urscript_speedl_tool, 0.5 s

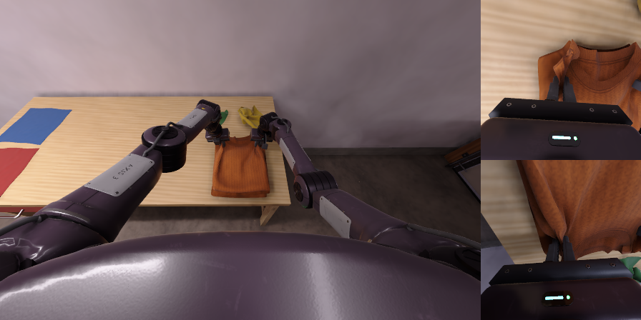R 93 697 530, -14 98 16, -99 -14 -3, 8. L -97 699 532, 14 98 16, 99 -14 -2, 7. Base. Head 0 58. Camera 1560, 0 85 53, 100 0 0

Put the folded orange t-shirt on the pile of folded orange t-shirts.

speedl(in_tool([0.002, -0.001, 0.009, 0.00, 0.00, 0.00]), a=5) # right
rq_move(244) # right
speedl(in_tool([-0.004, -0.001, 0.007, 0.00, 0.00, 0.00]), a=5) # left
rq_move(244) # left
set_base([0.000, 0.000, 0.000])
set_head([0.00, 0.00])
